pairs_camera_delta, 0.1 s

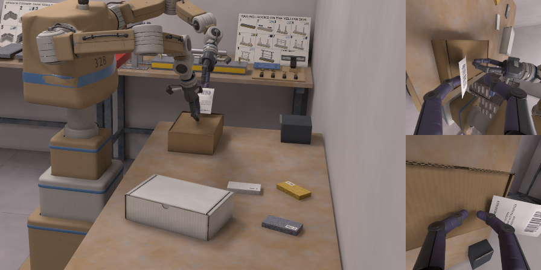R -20 -77 2231, 19 72 67, 10 -69 71, 15, tips 0 -18 147, 0 14 147. L 5 -188 2312, -15 85 -50, -8 -51 -86, 40, tips 0 28 146, 0 -29 147. Base. Camera 786, 3 -94 -34

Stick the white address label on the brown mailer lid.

R: position x=-2 y=-19 z=-27 rotation rx=+0.1 ry=+0.0 rz=-0.1 grip=+27 thumb thumb_x=+0 thumb_y=-13 thumb_z=-1 index index_x=+0 index_y=+14 index_z=+0 | L: position x=-1 y=-1 z=+0 grip=-1 thumb thumb_x=+0 thumb_y=+0 thumb_z=+0 index index_x=+0 index_y=+0 index_z=+0 | base forward=+0 left=+0 turn_left=+0.0
